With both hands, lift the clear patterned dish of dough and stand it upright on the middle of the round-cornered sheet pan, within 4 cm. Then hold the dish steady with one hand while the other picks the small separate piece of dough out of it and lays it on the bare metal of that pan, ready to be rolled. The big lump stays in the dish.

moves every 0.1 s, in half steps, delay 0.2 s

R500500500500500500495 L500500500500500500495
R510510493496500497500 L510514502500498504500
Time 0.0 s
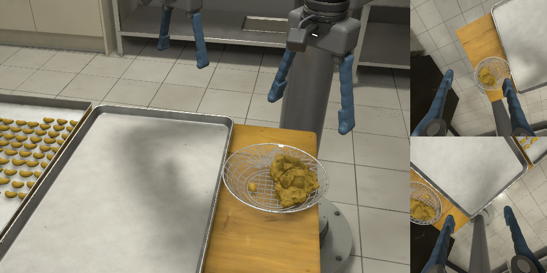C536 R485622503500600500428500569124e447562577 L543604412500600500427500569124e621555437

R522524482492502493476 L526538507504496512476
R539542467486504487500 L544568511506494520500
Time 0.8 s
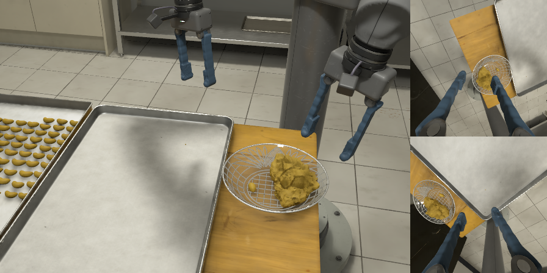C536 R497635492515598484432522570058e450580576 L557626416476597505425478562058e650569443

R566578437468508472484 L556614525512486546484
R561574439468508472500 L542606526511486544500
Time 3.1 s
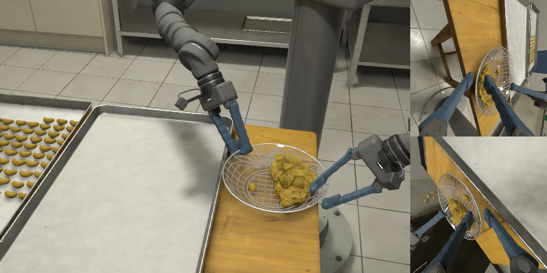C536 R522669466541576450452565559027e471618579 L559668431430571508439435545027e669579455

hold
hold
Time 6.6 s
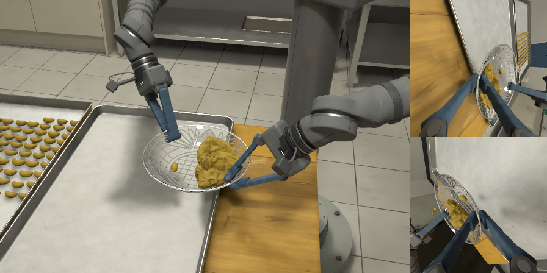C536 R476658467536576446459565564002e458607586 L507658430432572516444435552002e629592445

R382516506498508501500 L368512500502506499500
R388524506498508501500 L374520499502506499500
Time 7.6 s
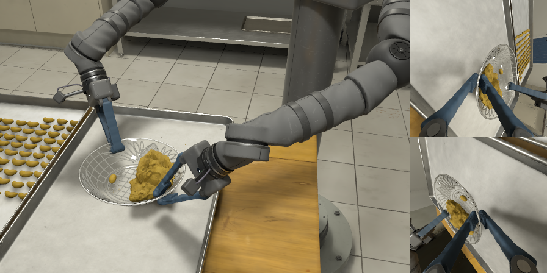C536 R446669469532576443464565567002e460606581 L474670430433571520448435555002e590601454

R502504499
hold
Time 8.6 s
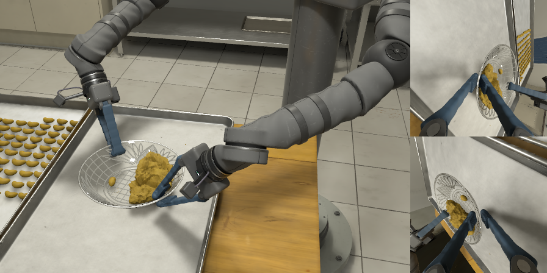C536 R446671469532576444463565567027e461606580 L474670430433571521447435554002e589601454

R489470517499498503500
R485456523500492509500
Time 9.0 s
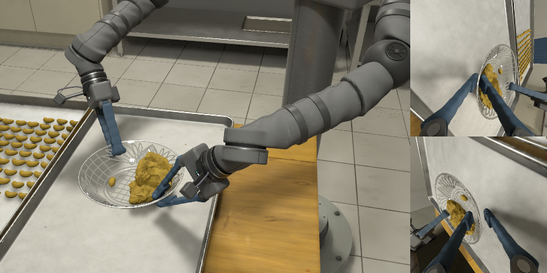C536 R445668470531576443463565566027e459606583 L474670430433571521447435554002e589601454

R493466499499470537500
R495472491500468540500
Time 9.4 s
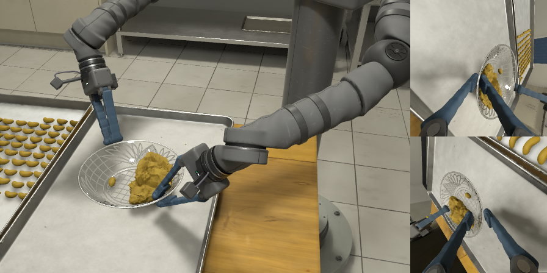C536 R443662472525581446444557560027e456602584 L474670430433571521447435554002e589601454

R502484474500468540500
R502486470499468541500
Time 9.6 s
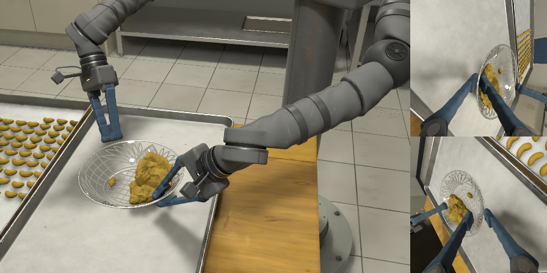C536 R443660471521583449433550555027e456601583 L474670430433571521447435554002e589601454

R504488464499470541500
R506492459498470539500
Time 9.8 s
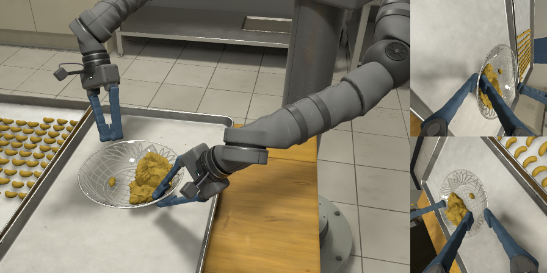C536 R443658468516585450423542548027e456599581 L474670430433571521447435554002e589601454

R506492454498470539500
R507496452499470538500
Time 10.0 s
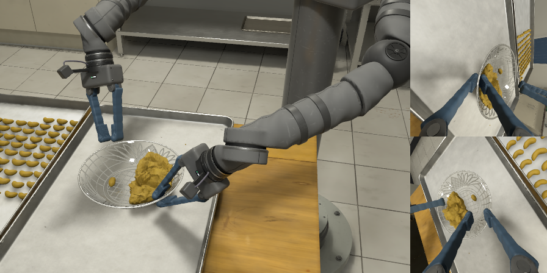C536 R444658466510587451415533541027e457599578 L474670430433571521447435554002e589601454

R508498449499470538500
R507502447499472537500
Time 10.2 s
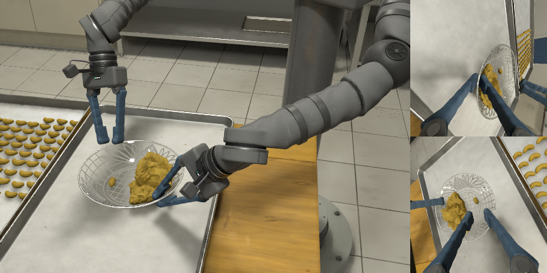C536 R444657462505587451409524533027e458598575 L474670430433571521447435554002e589601454

R507506447499474534500
R505512448499482525500
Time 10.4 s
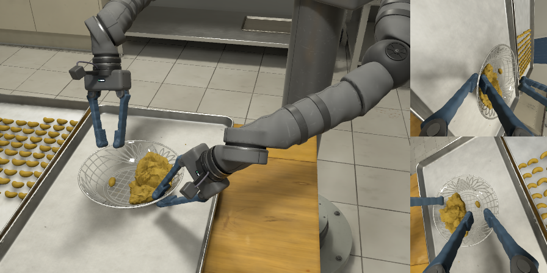C536 R445657458500587451404514525027e460597571 L474670430433571521447435554002e589601454

R504518451499488516500
R500518460
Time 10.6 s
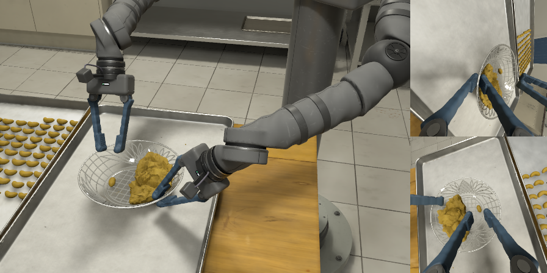C536 R445657454495587451402505518027e462597567 L474670430433571521447435554002e589601454

R501512475
hold
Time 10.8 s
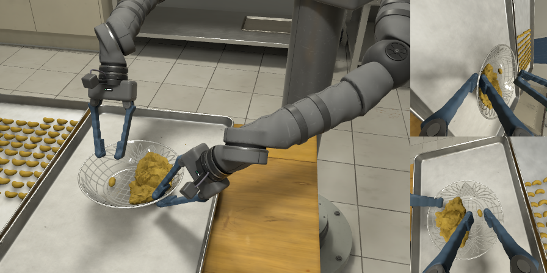C536 R446659450494587451401501515027e464597563 L474670430433571521447435554002e589601454

hold
hold
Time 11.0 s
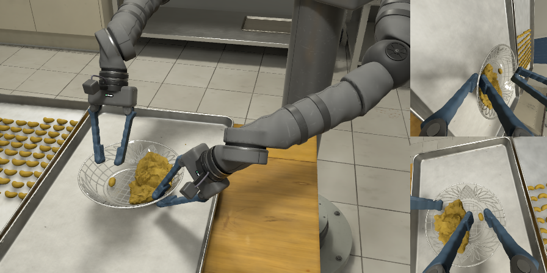C536 R446660448493587451401500514027e465597562 L474670430433571521447435554002e589601454

R498518496
R497536495
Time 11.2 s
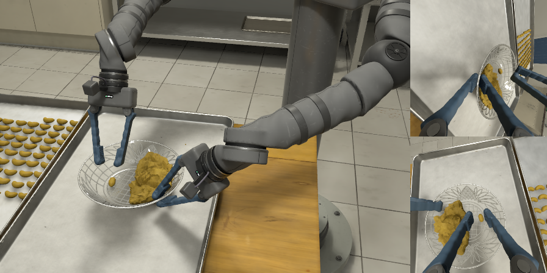C536 R446660447493587450401500515027e465597562 L474670430433571521447435554002e589601454

R497552495
R498556496
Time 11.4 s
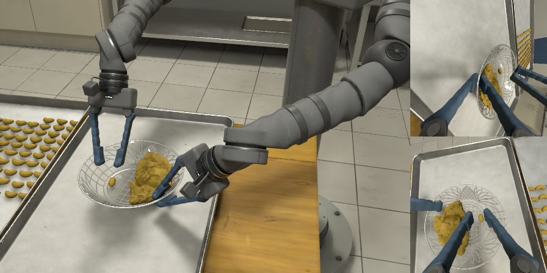C536 R445662447493587450401500515027e466597561 L474670430433571521447435554002e589601454

R499552498
R500544500
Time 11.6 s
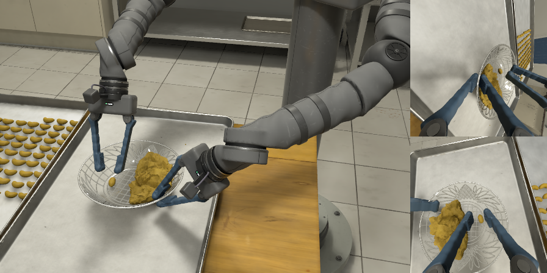C536 R445667447493587450401501515027e468598560 L474670430433571521447435554002e589601454

R500534500
R500524500
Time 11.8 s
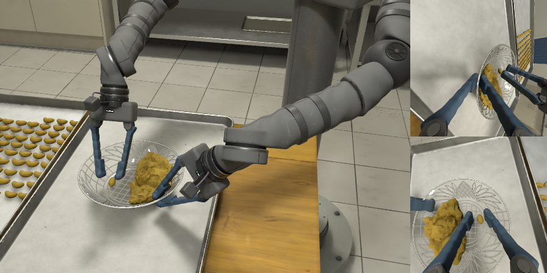C536 R445671447493587450401501515027e470600559 L474670430433571521447435554002e589601454

R500516500
hold
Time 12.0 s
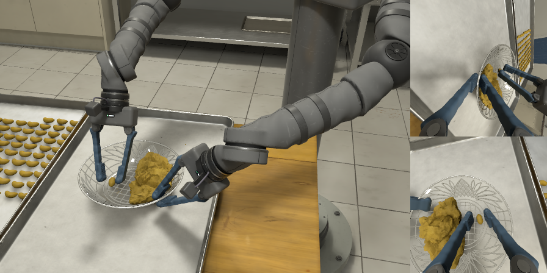C536 R445673447493586450401500515027e471601558 L474670430433571521447435554002e589601454

hold
R498504501501500502486
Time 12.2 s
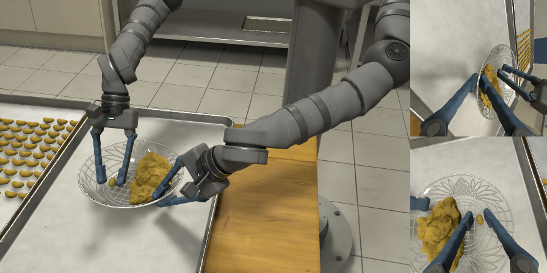C536 R445673446493586450401500515027e471601558 L474670430433571521447435554002e589601454

hold
hold
hold
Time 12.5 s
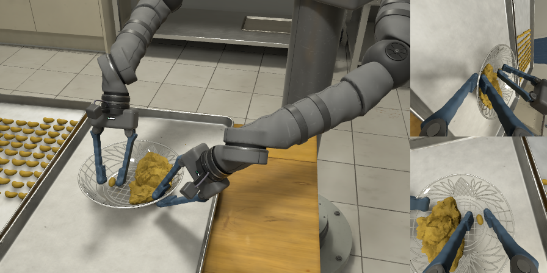C536 R445674446493586450401500515027e471601558 L474670430433571521447435554002e589601454

R500502500
hold
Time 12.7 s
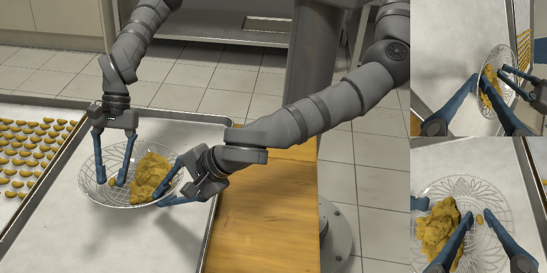C536 R445674447492587451401499515014e471601558 L474670430433571521447435554002e589601454

hold
hold
R500484500
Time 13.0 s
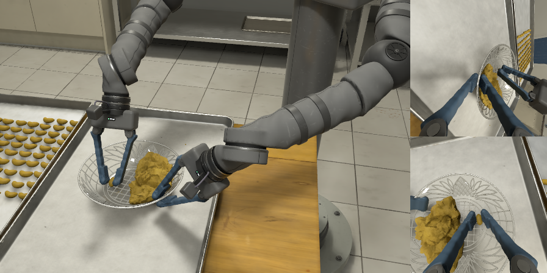C536 R445674447492587451401500515013e471601558 L474670430433571521447435554002e589601454

R500466500
R500446500
R500438500
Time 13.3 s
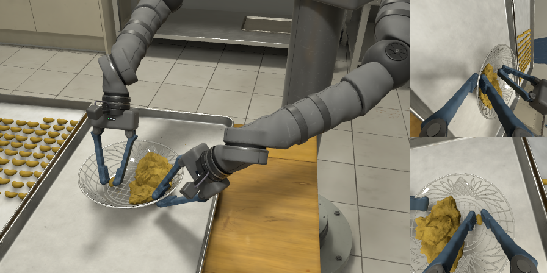C536 R445673447492587451401500515013e471600558 L474670430433571521447435554002e589601454

R500438500
R498446501
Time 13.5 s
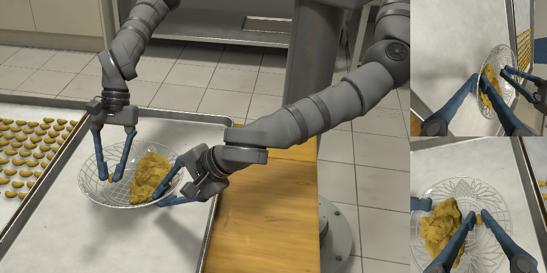C536 R445669447492587450401500515013e469599560 L474670430433571521447435554002e589601454

R500464500e484482504
hold
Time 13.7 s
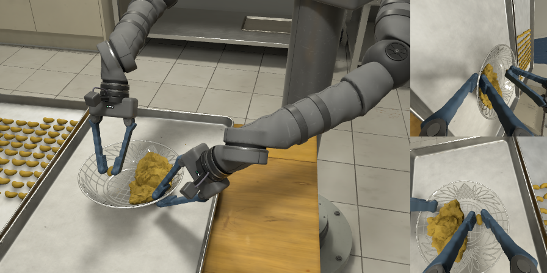C536 R445663447492586450401499515013e467598560 L474670430433571521447435554002e589601454

hold
hold
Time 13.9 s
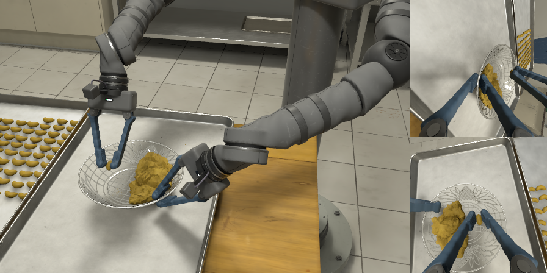C536 R445661447492586450401500515013e466596561 L474670430433571521447435554002e589601454

hold
R496498522
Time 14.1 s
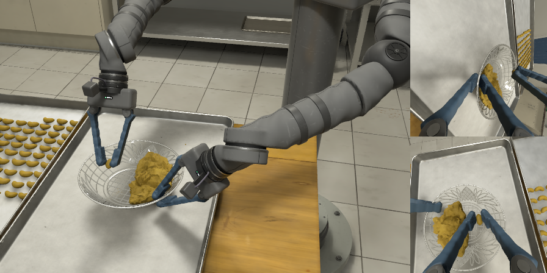C536 R445660447492587450401499515013e466596560 L474670430433571521447435554002e589601454

R492496549
R485494580
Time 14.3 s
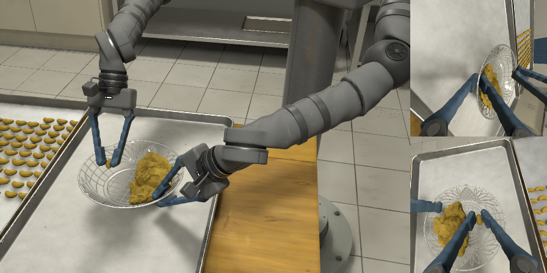C536 R445660447492587450401500515013e466596561 L474670430433571521447435554002e589601454

R481494599
R479496612
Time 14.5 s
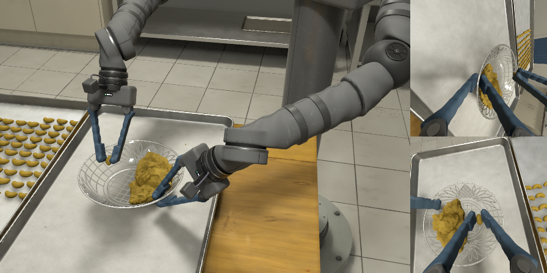C536 R444660452492587451401499515013e462597567 L474670430433571521447435554002e589601454

R478500619
R477506622
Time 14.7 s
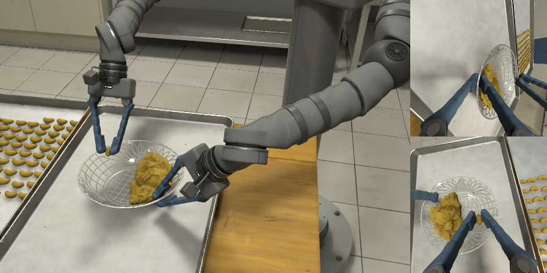C536 R442659461492586450401499515013e458599576 L474670430433571521447435554002e589601454

R479514621
R480532611
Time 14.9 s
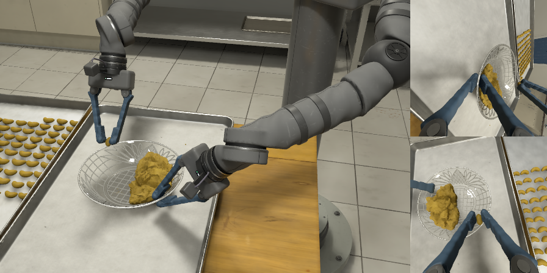C536 R440659471492586450401499515013e454600586 L474670430433571521447435554002e589601454

R483546594
R489556566
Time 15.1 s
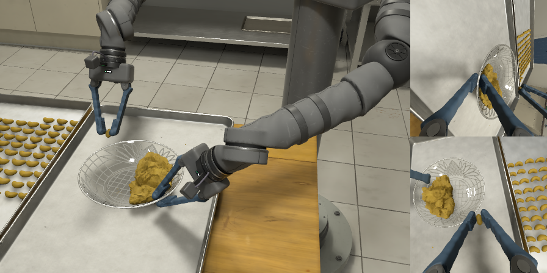C536 R439661480492586450401499515013e452601596 L474670430433571520447435554002e589601454

R492558542
R496552522
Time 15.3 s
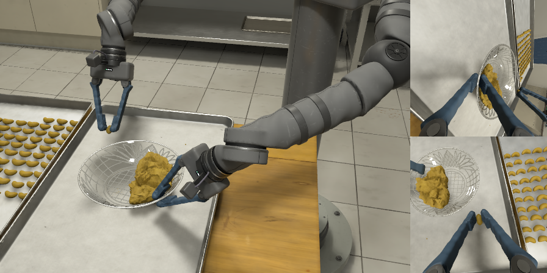C536 R438665487492586450401499515013e452602602 L474670430433571520447435554002e589601454

R497544511
R498534505
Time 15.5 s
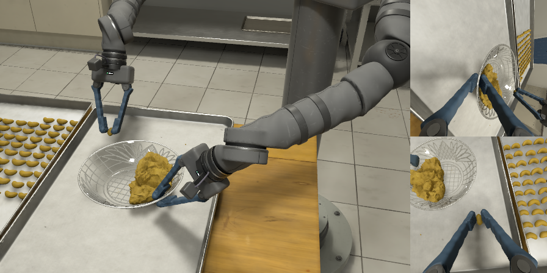C536 R437670489492586450401500515013e452604604 L474670430433571520447435554002e589601454

R500524500
hold
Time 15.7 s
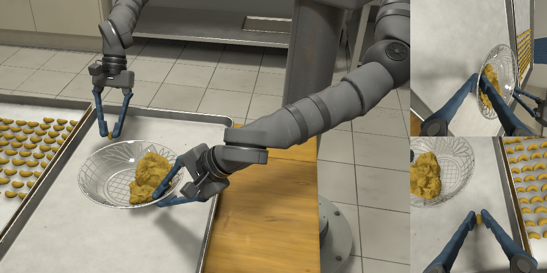C536 R437673490492587450401500515013e453605604 L474670430433571520447435554002e589601454

R500508500
hold
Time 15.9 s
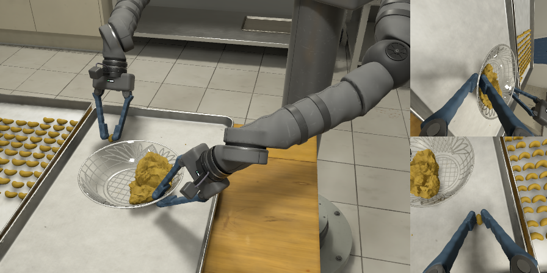C536 R437674490492587451401500515013e453605604 L474670430433571520447435554002e589601454

hold
hold
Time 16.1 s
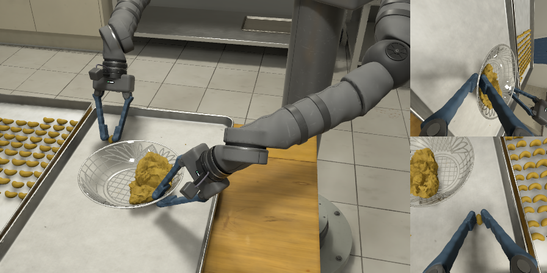C536 R437675490492587451401500515013e453606604 L474670430433571520447435554002e589601454

R502500499500500500514
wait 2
R500500500
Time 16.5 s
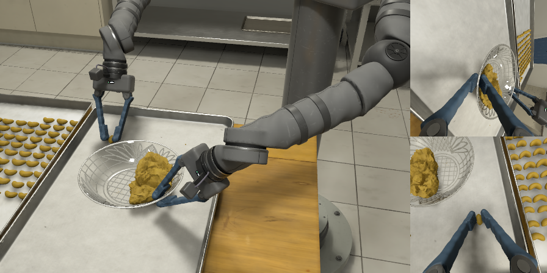C536 R437675490492587451401500515013e454606604 L474670430433571520447435554002e589601454

hold
hold
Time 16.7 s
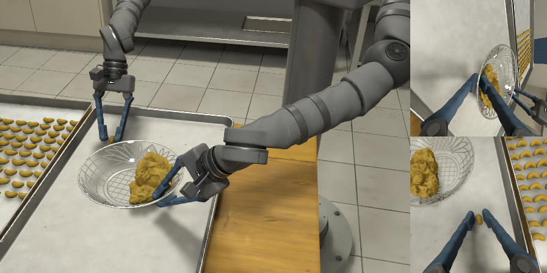C536 R437675490492587451401500515027e454606604 L474670430433571520447435554002e589601454

R500498500 L499502498498500501521
R500486500
R501472502
R501460502
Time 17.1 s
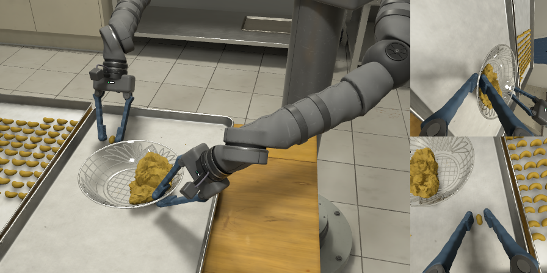C536 R437675490492587451401500515027e453605604 L474670430433571520447435554002e589601454

R502454504
R503450505
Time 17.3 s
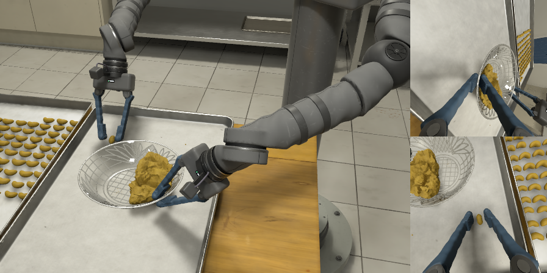C536 R437672490492587450401500515027e453604604 L474671430433571520447435554007e589601454

R505446509500500500540
R508444512499500498540
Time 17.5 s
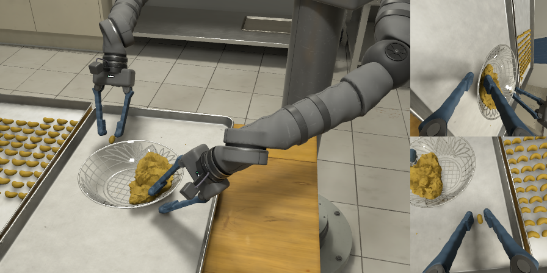C536 R437669490492587450401499515027e452603605 L474671430433571520447435555027e589601454

R512444514500500500540 L502498499
R514444518502500499540 L506488495e506486490
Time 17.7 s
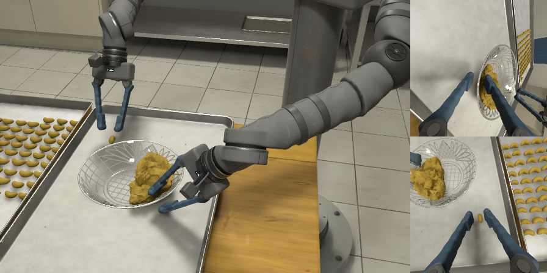C536 R438664491492586450401499515027e451601606 L474671430433571520447435555027e589601454

R516446519502500499540 L514476488
R515450521 L524456477
